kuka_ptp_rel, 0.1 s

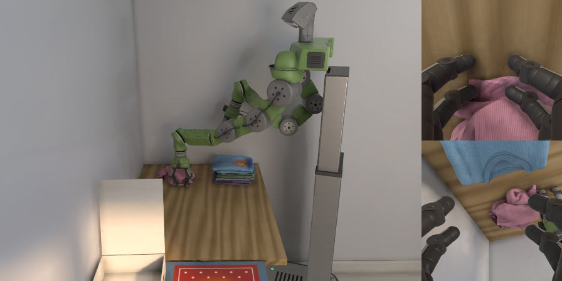R joints -17 -32 66 102 106 157 35, 428 -118 260, 34 0 -94, 0 100 0, 74, tips 18 -45 147, 18 45 147, -18 45 147, -18 -45 147. L joints -15 38 13 30 27 -98 -121, 610 68 17, -1 5 -100, 97 24 0, 31, tips 19 23 147, 18 -24 147, -18 -24 147, -18 23 147. Torso joints 781. Base. Camera -151 1783 910, 31 -89 -33, -95 -33 -1

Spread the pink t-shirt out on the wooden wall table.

R: PTP_REL {A1 -0.03, A2 -0.05, A3 0.02, A4 0.05, A5 -0.03, A6 0.01, A7 0.01}
R: GRIP(74.1)
L: PTP_REL {A1 0.06, A2 -0.02, A3 0.08, A4 0.03, A5 0.04, A6 -0.10, A7 -0.02}
L: GRIP(18.7)
L: SET_thumb({thumb_x 0.0, thumb_y -5.5, thumb_z -2.0})
L: SET_index({index_x 0.0, index_y 7.2, index_z -1.8})
L: SET_middle({middle_x 0.0, middle_y 7.2, middle_z -1.9})
L: SET_ring({ring_x 0.0, ring_y -7.2, ring_z -1.9})
